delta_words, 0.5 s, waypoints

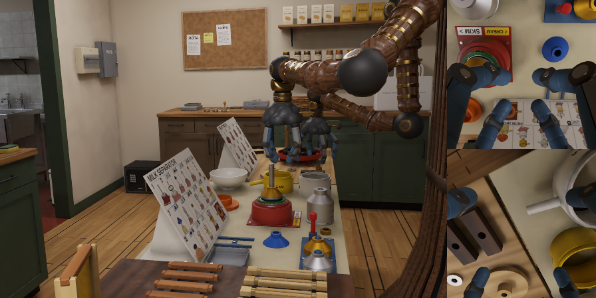R 409 417 1918, 1 100 0, -99 1 -15, 148, tips 0 -84 179, 84 0 179, 0 84 179, -83 0 179. L 186 299 1387, 0 100 1, 55 1 -84, 46, tips 0 33 179, 32 0 179, 0 -33 179, -32 0 179. Base. Camera 1337, -1 19 98, 100 3 0

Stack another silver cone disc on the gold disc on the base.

R right 0 tipaway 0 open 1t500500500i500500500m500500500r500500500 L right 33 down 91 near 174 tipaway 0 close 1i500500500m500500500r500500500 B500500500
